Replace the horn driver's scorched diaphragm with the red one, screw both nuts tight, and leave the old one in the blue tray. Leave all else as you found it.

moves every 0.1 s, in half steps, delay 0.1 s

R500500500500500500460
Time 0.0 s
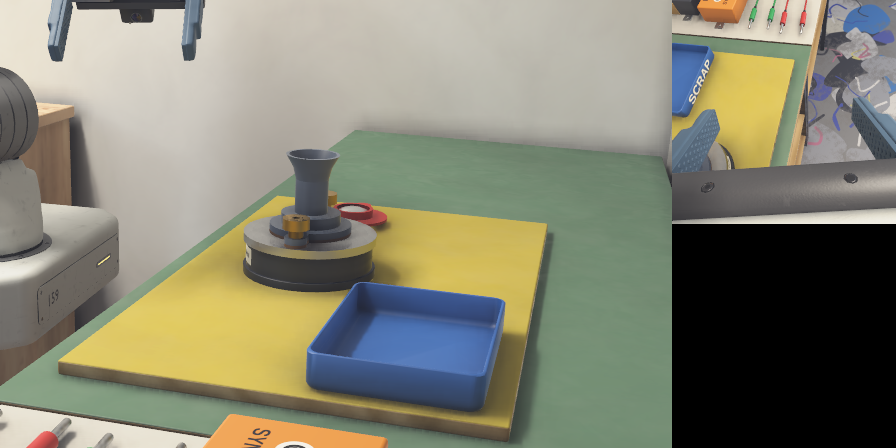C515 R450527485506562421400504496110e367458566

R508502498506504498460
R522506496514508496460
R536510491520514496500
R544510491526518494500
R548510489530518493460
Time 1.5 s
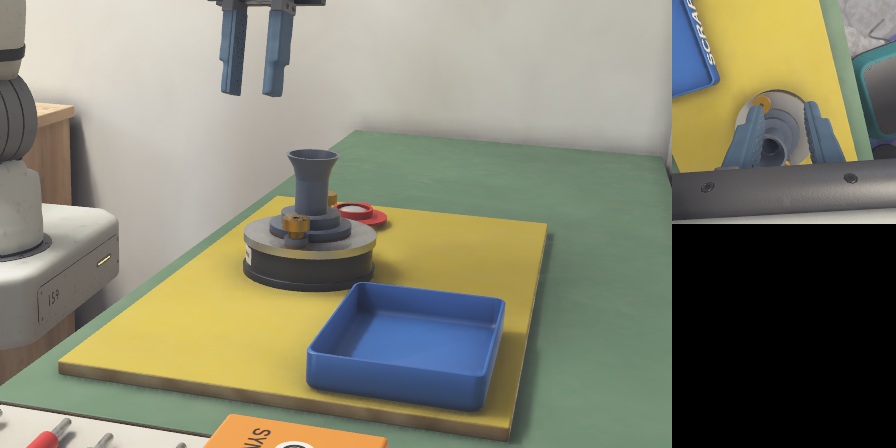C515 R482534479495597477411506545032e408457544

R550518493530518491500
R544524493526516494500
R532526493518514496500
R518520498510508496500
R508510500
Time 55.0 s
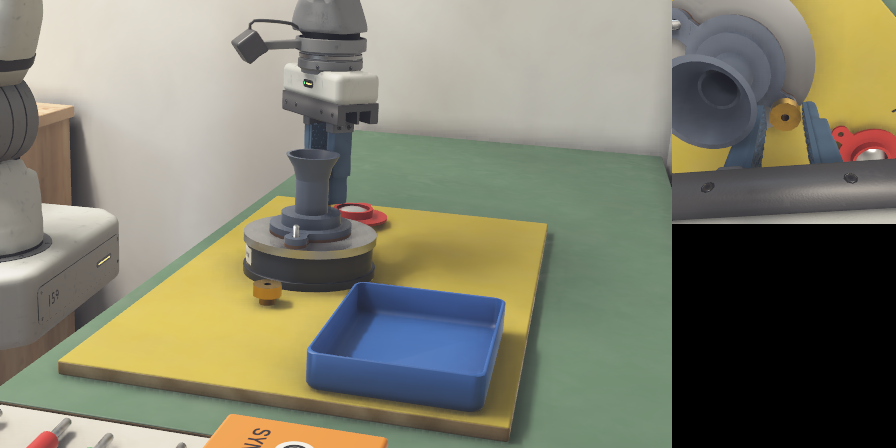C515 R498563502500600499448501586029e423462539

hold
R500500500500482500471
R500500500500458500500
R500500500500428502500
R500500500500404502500
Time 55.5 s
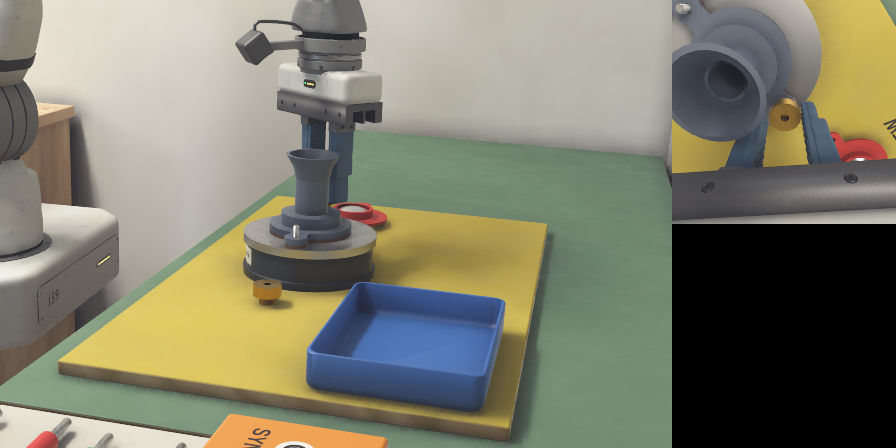C515 R497563502500600500431500573025e423462539

R502500500500392500500
R502500500500388500500
R502500500500388500500
R502500500500392500500
R502500500498416500500
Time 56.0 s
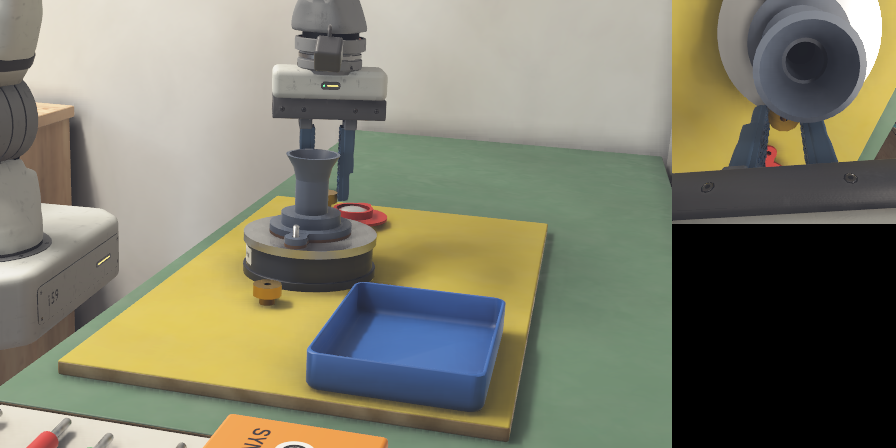C515 R497563502500600500402500482025e423462539

R502500500498446500510
R502500500500488500504
R502500500500530500500
R500500500500570500500
R498500500500596500500
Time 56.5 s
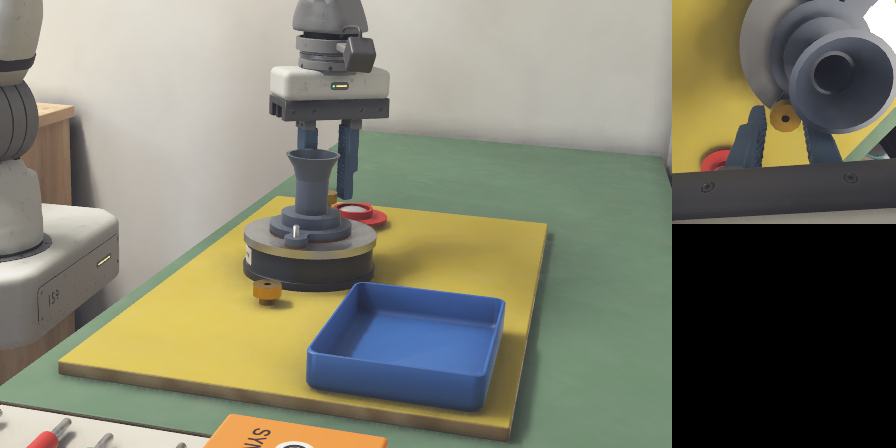C515 R498563502500600500406500467029e424462539

R498500500500610500500
R500500500500612500500
R500498500500612500500
R500498500500606500500
R500500500500584500500
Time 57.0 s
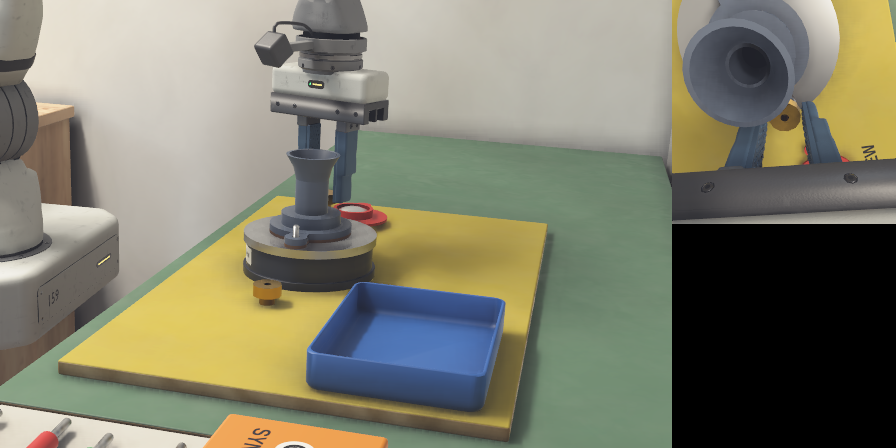C515 R498563502500600499421500562029e423462539

R500500500500554500471
R500500500500510500500
R500500500500470500500
R500500498500430500500
R500500498500402500500
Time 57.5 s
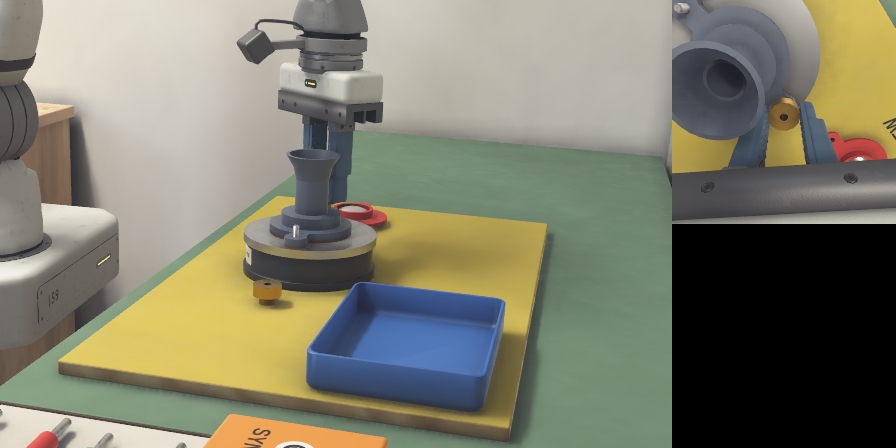C515 R498563502500600500432500573025e424462539

R500500498500390500500
R500500498500388500500
R500500498500386500500
R500500498500392500500
R502500498498414500500
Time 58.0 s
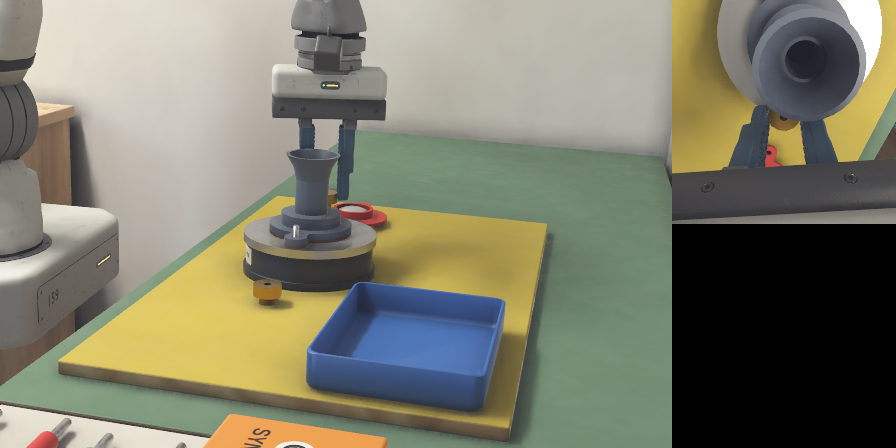C515 R497563503500600500402500482025e423462539

R502500498498444500510
R502500498500488500504
R502500498500530500500
R500500500500568500500
R498500500500596500500
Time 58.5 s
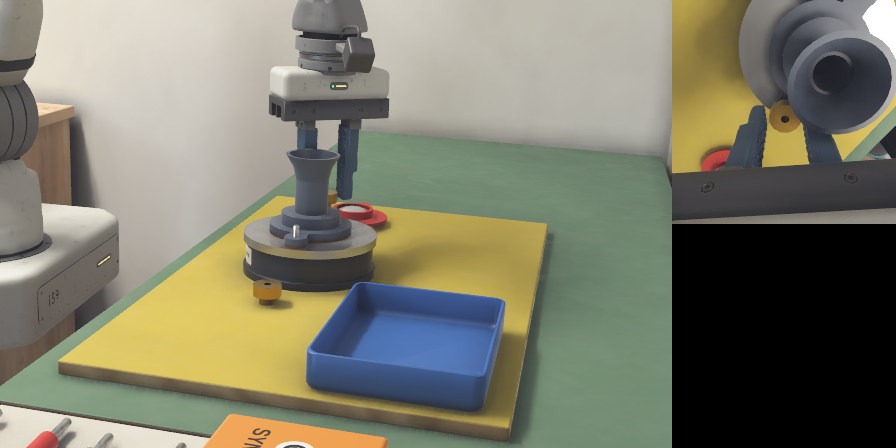C515 R498563502500600500405500467029e423462539

R500500500500608500500
R500500500500612500500
R500500500500612500500
R500500500500606500500
R500498500500584500500
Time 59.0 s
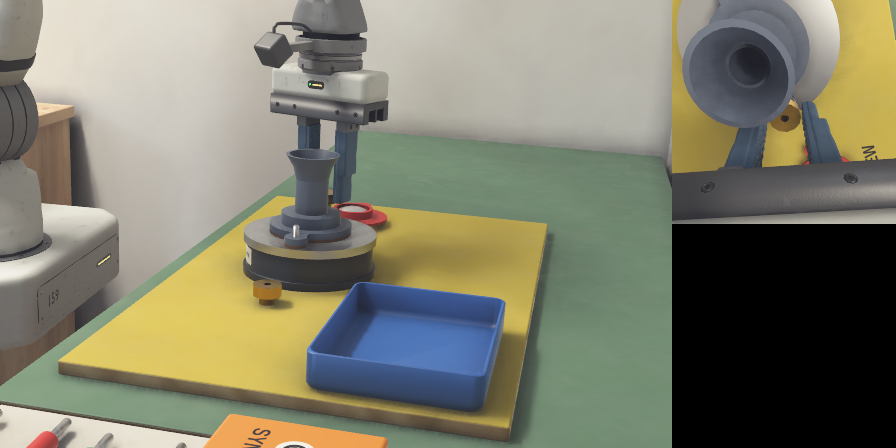C515 R498563502500600499421500562029e423462539

R500498500500554500471
R500500500500510500500
R500500500500470500500
R500500500500430500500
R500500498500402500500
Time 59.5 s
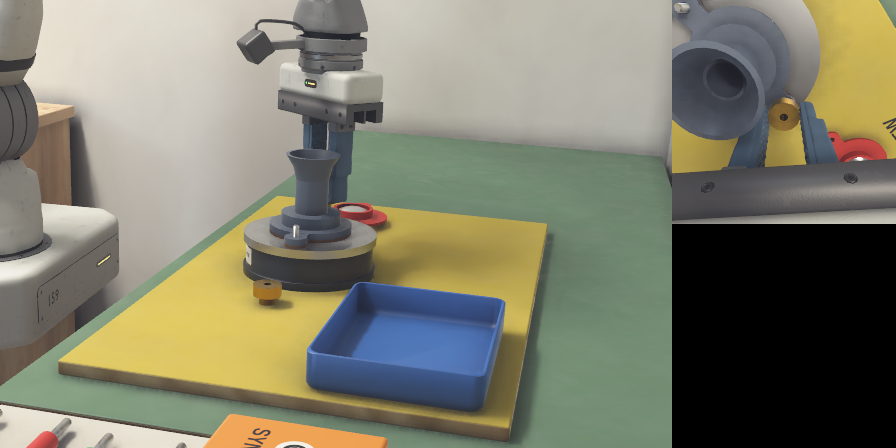C515 R498563503500600500432500573025e424462539

R500500498500390500500
R500500498500388500500
R500500498500388500500
R500500498498392500500
R502500498498414500500
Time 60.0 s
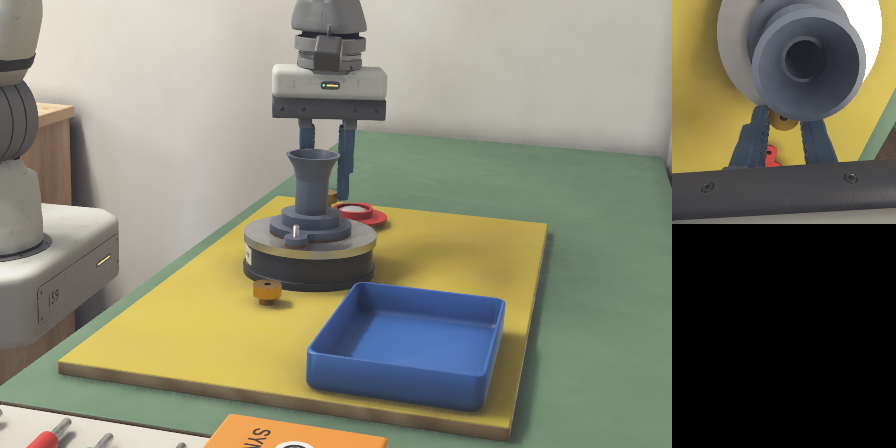C515 R497563503500600500402500483025e423462539

R502500498500444500510
R502500498500488500504
R502500498500530500500
R500500500500570500500
R500500500500596500500
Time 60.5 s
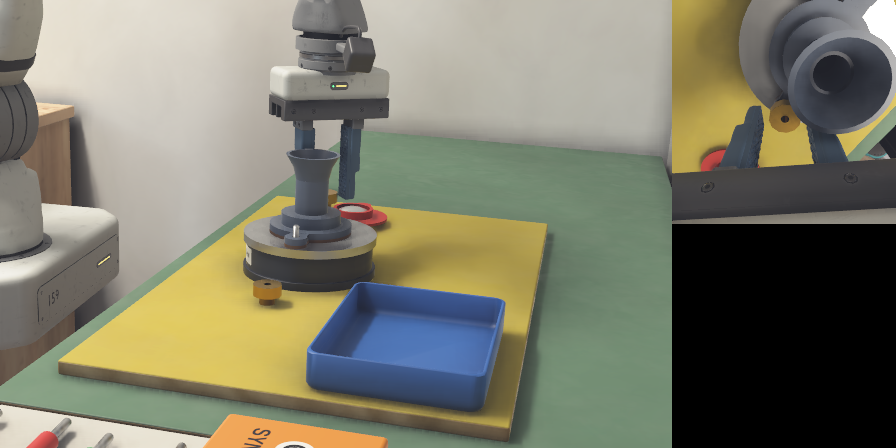C515 R498563502500600500406500467030e424462539

R500500500500608500500
R500500500500612500500
R498500500500612500500
R498500500500606500500
R500498500500584500500
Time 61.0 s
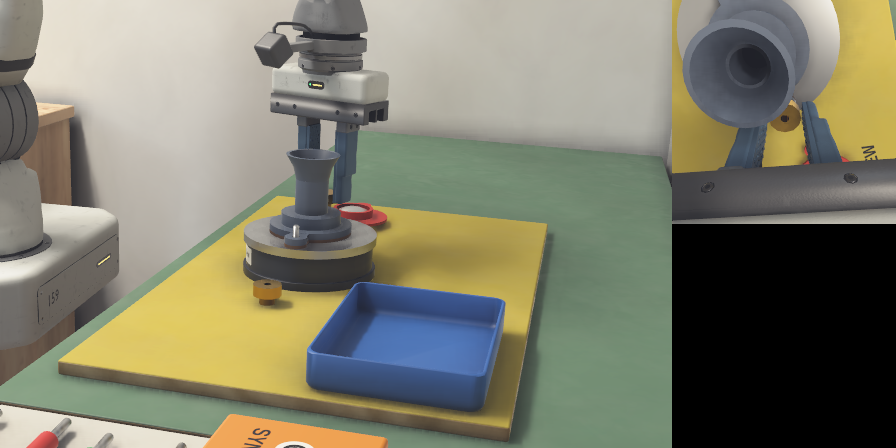C515 R497563502500600500421500562029e424462539

R500498500500556500500
R500500500500528500500
R500500500500510500500
hold
hold
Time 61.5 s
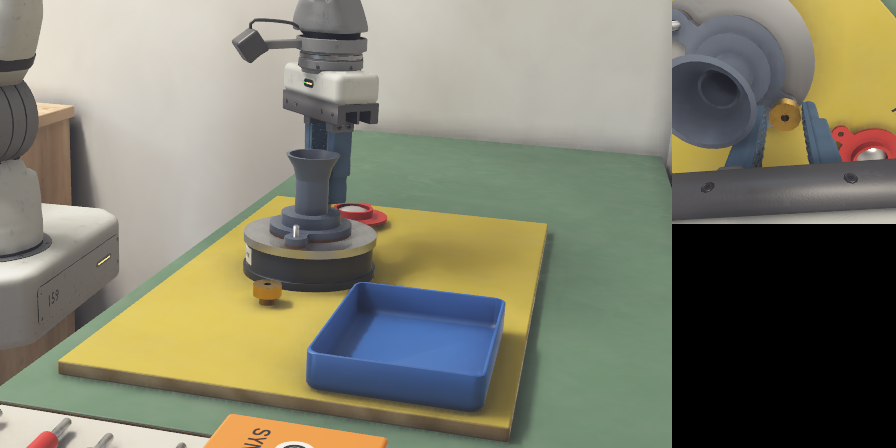C515 R498563502500600499448500586029e424462539

R500500500500480500471
R500500500500458500500
R500500502500428500500
R500500498500404500500
R500500498500392500500
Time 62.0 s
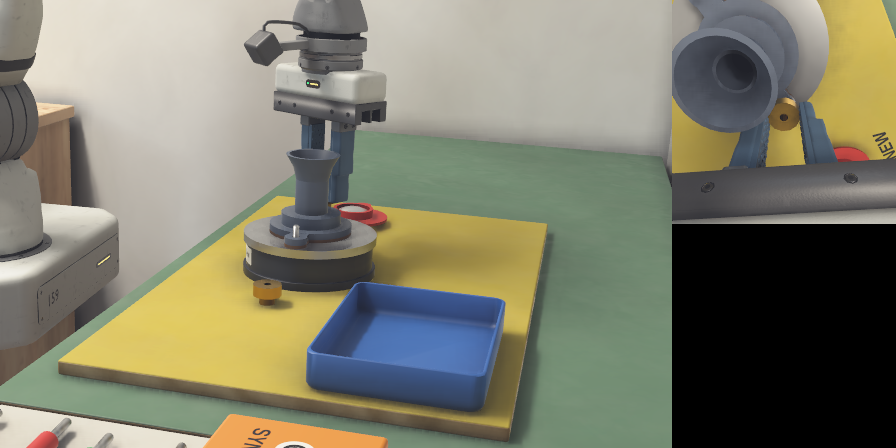C515 R498563503500600500419500559024e424462539

R500500498500388500500
R500500498500388500500
R500500498498394500500
R502500498498416500500
R502500498500446500510
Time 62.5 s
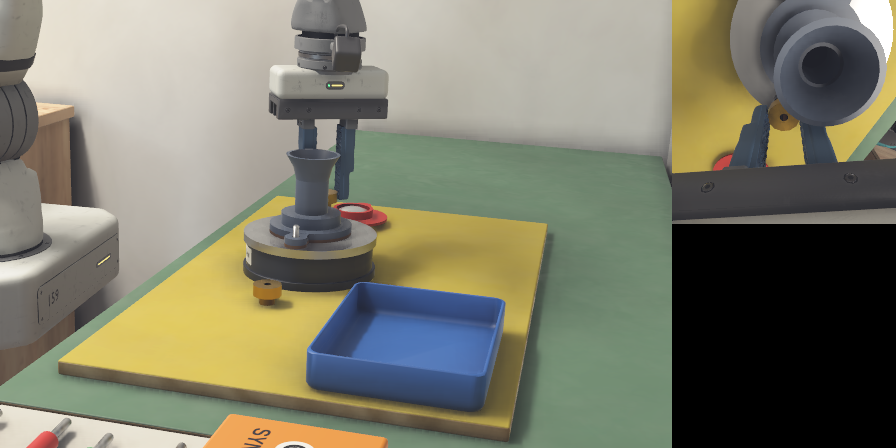C515 R497563503500600500406500465024e423462539

R502500498500490500505
R502500498500530500500
R500500500500568500500
R500500500500596500500
R500500500500610500500
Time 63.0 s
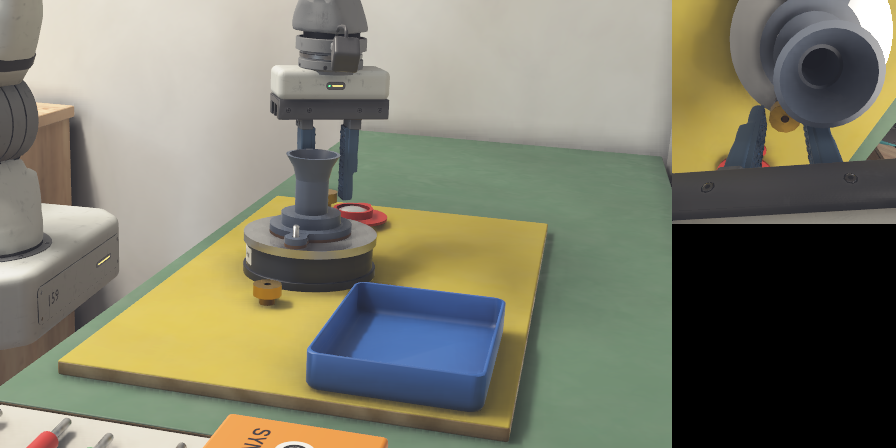C515 R498563502500600500401500484029e424462539

R498500502500612500500
R498498500500612500500
R500498500500606500500
R500500500500584500500
R500500500500554500471
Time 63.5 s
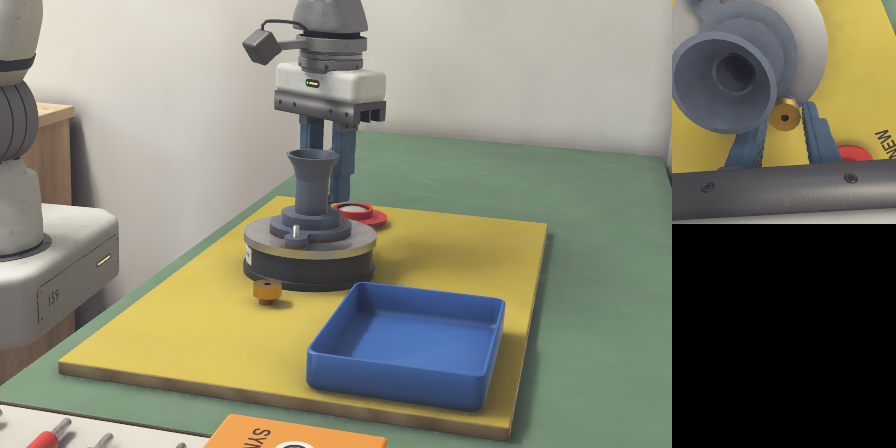C515 R498563502500600500433500574029e424462539

R500500500500510500500
R500500500500470500500
R500500500500430500500
R500500500500404500500
R500500500500392500500
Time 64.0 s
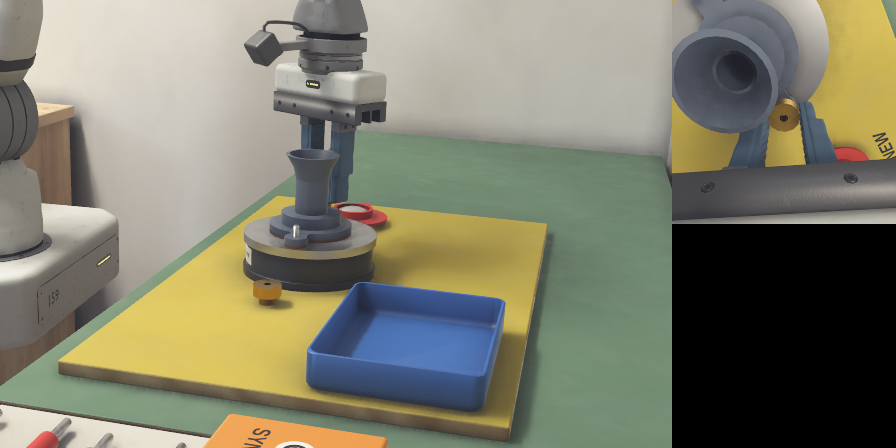C515 R497563502500600500419500559025e424462539

R500500500500388500500
R500500500500388500500
R502500500500394500500
R502500500498416500500
R502500500498446500510
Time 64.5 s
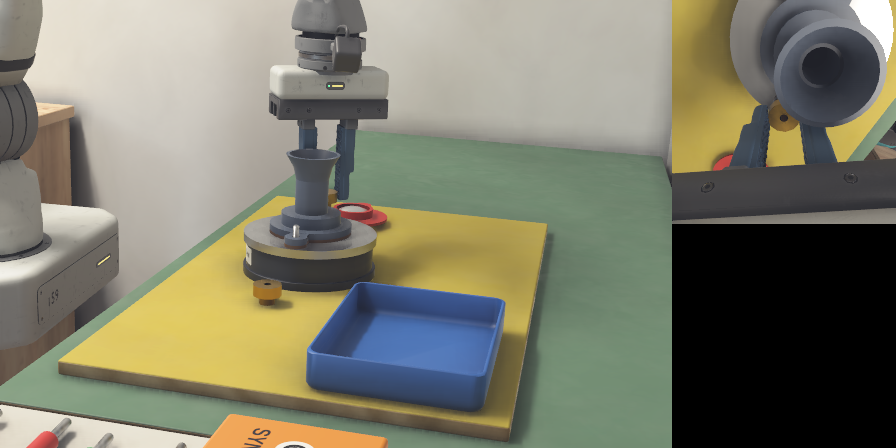C515 R497563502500600500406500465024e423462539

R502500500500488500505
R502500500500530500500
R500500498500570500500
R498498500500596500500
R500500500500610500500
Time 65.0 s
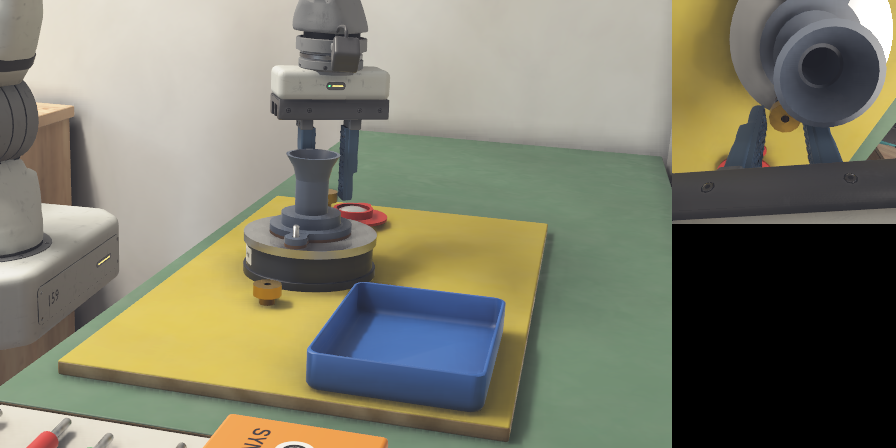C515 R498563502500600500401500485029e424462539

R500500500500612500500
R500500500500612498500
R498498500500606498500
R498498500500584500500
R500500500502554500471
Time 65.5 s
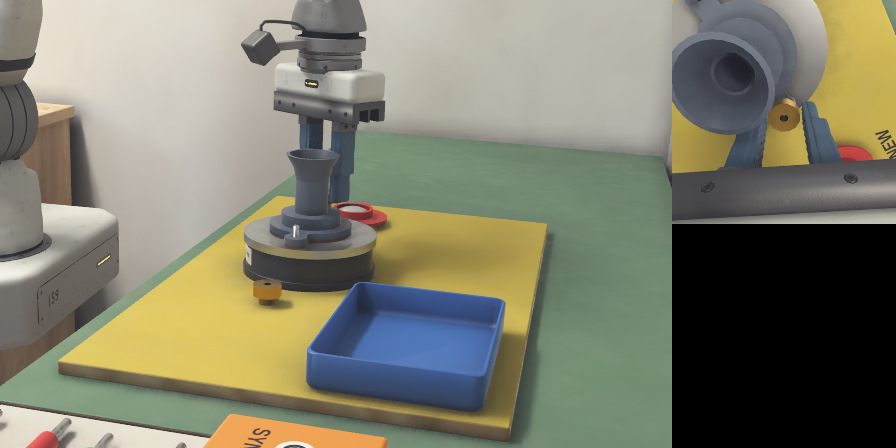C515 R497563502500600499433501574029e423462540

R502502500500510500500
R500500500500470500500
R500500500500430500500
R500500500500402500500
R500500500500390500500
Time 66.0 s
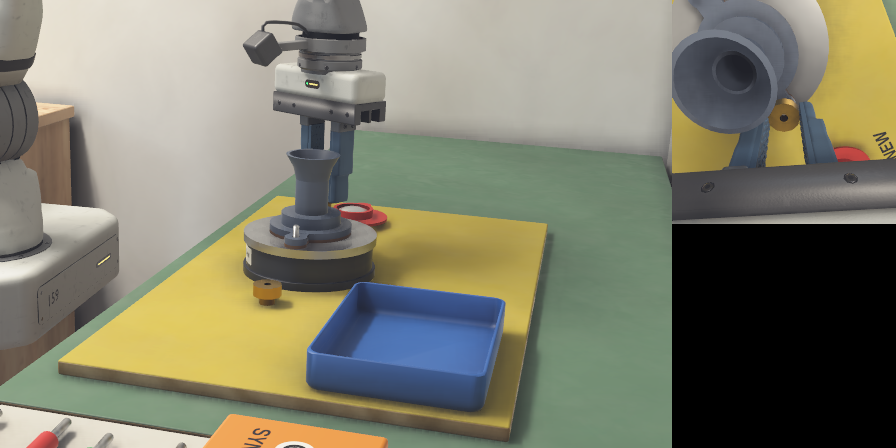C515 R497563502500600500419500559024e423462539

R500500500498388500500
R500500500498388500500
R500500500498394502500
R502500500500416502500
R502500500500446500510
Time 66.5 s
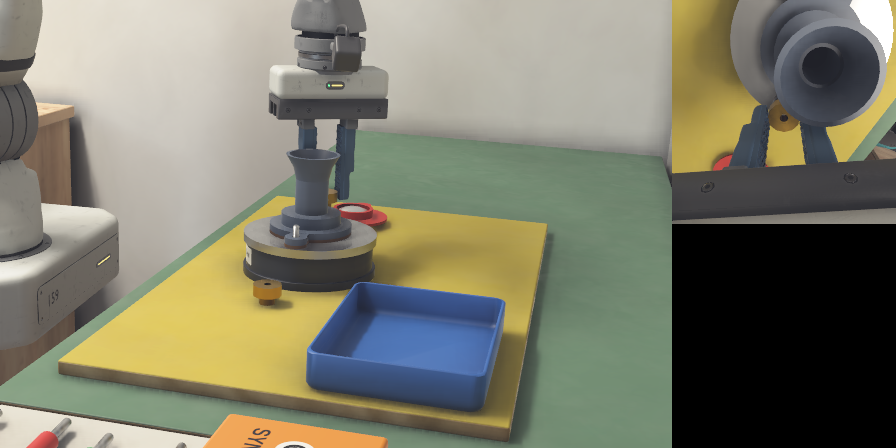C515 R497563502500600500406500465024e423462539

R502500500500490500505
R502500500500530500500
R500500500500570500500
R498500500500598500500
R500500500500608500500
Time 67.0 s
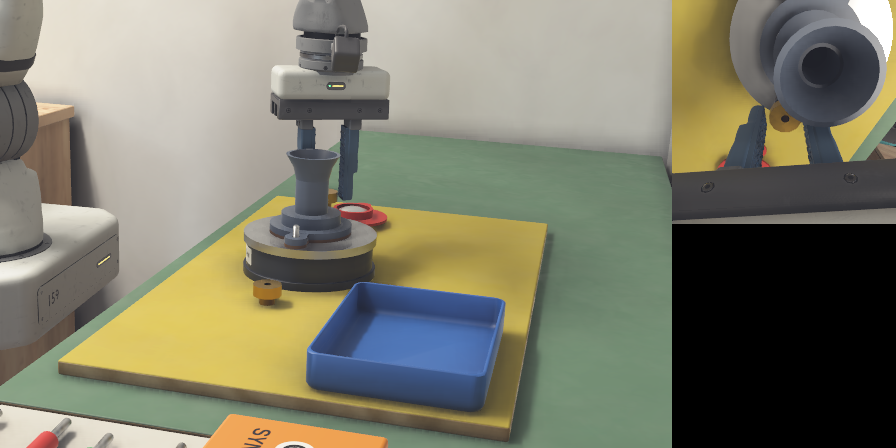C515 R498563502500600500401500485029e424462539

R500500500500610500500
R500498500500612498500
R498498500500608498500
R500500500500584500500
R500500500500556500500
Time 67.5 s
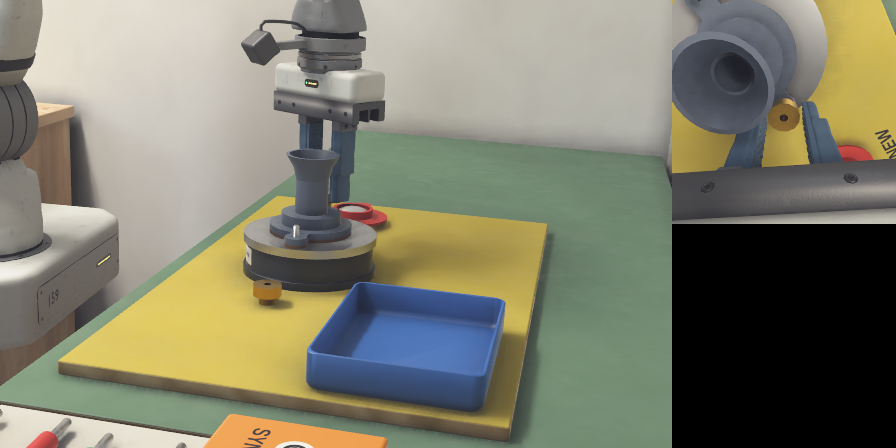C515 R497563502500600499433501574029e423462539

R500500500500528500500
R500500500500510500500
hold
R500500500
R498498500500496500471
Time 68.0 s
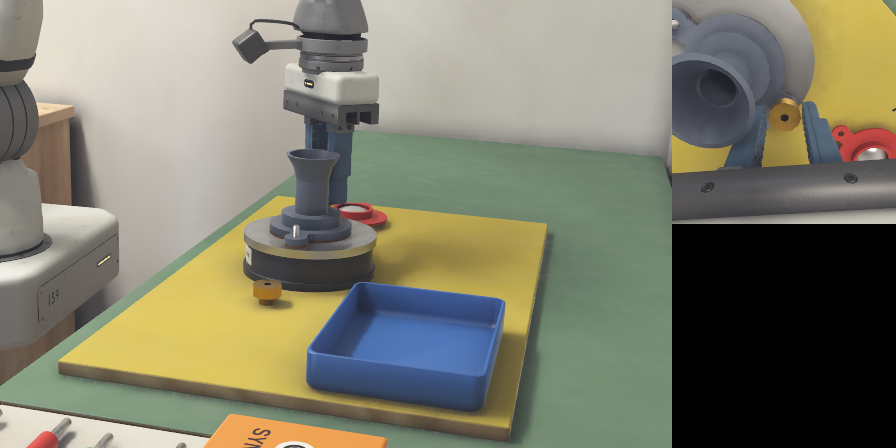C515 R498563502500600499448501586029e424462539

R500498500500480500500
R500500500500460500500
R500500500500430500500
R500500500500404500500
R500500500500392500500
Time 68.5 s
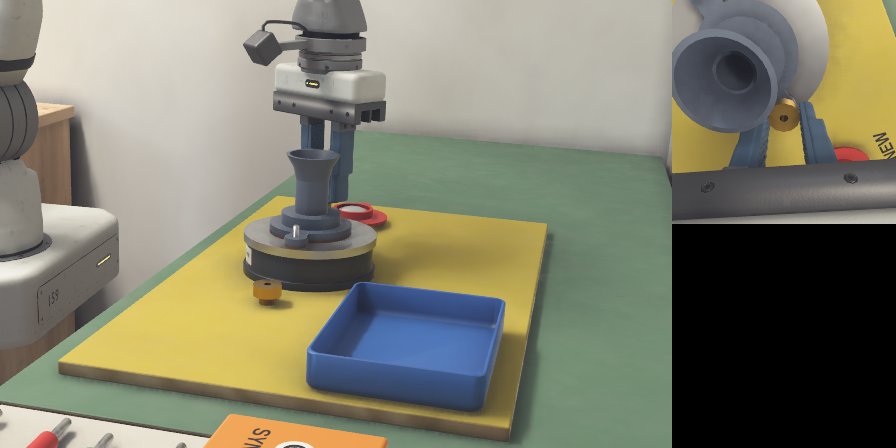C515 R497563502500600500419500559025e423462539

R502500500500388502500
R502500498500388502500
R502500498498392500500
R502500498498416500500
R502500498498446500510
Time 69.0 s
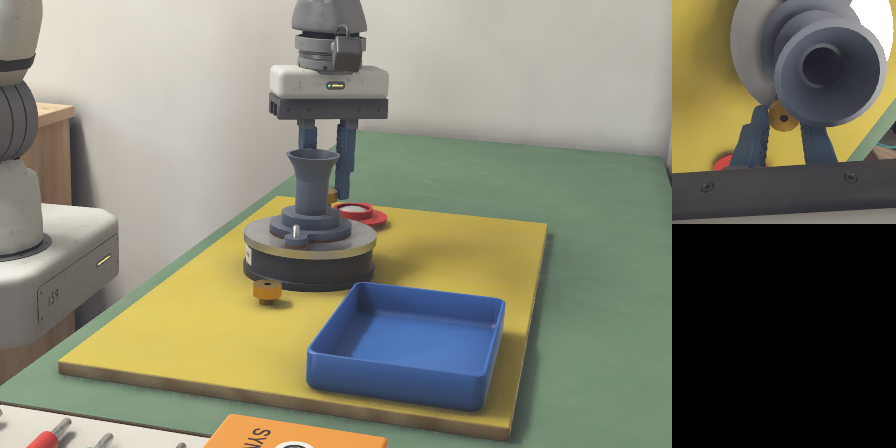C515 R497563502500600500406500465025e423462539

R502500500500490500505
R502500500500530500500
R500500500500570500500
R498500500500596500500
R500500500500608500500
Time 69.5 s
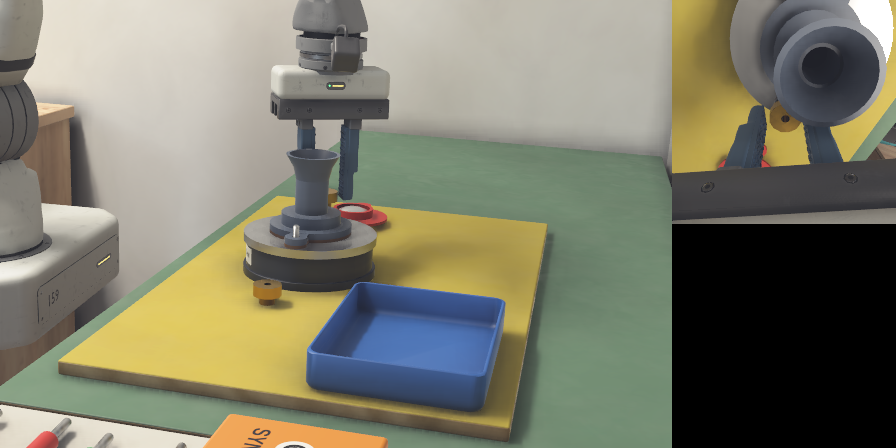C515 R498563502500600500401500485030e424462539

R500500500500612500500
R500500500500612500500
R500500500500608500500
R500498500500584500500
R500498500500554500470
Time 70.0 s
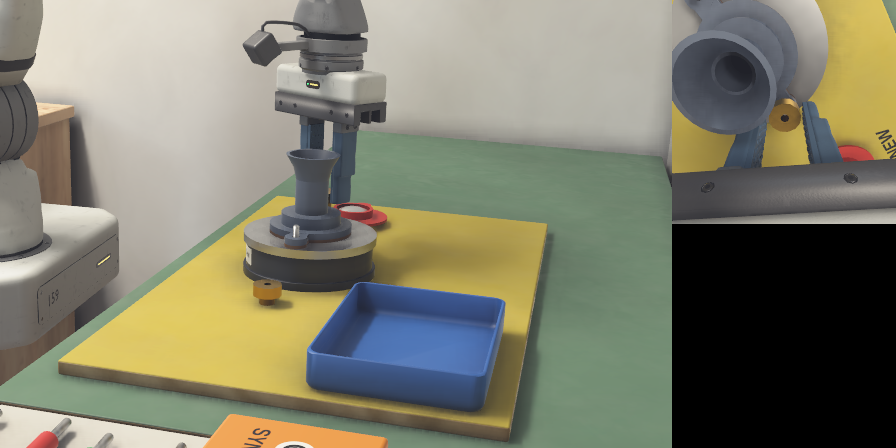C515 R498563502500600500433500575030e424462539

R500500500500510500500
R500500500500470500500
R500500500500430500500
R500500498500402500500
R500500498500390500500
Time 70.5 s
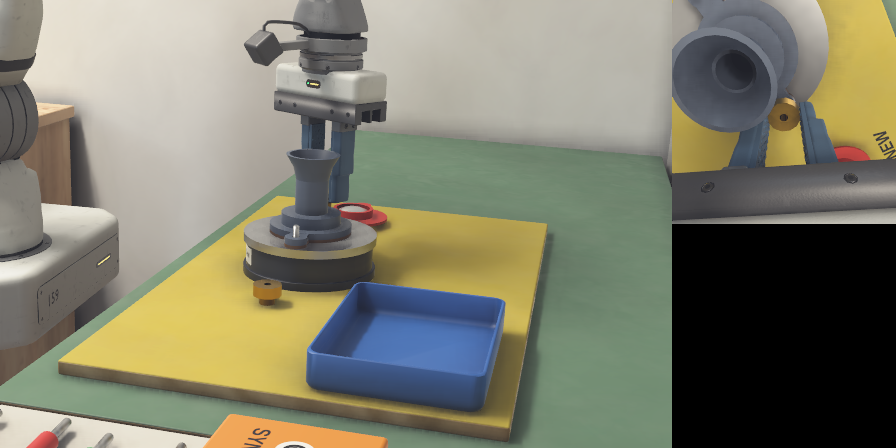C515 R498563503500600500420500560025e424462539

R500500498500388500500
R500500498498386500500
R502500498498392500500
R502500498500414500500
R502500498500444500510
